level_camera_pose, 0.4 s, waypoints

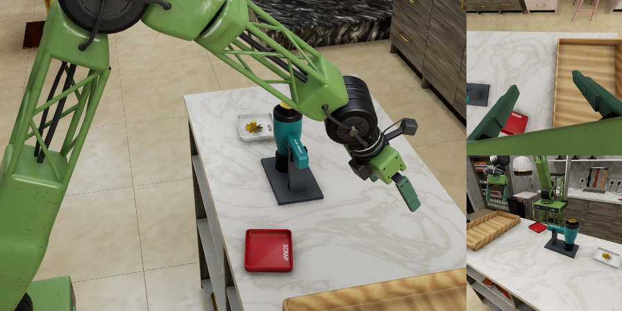R 289 778 992, 46 87 20, 47 -5 -88, 104. Base. Camera 1057, -2 57 82, 100 3 0
R572695498546587520547495412104 B500500500

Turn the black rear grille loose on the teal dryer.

R596699506541591512547490412104 B500500501
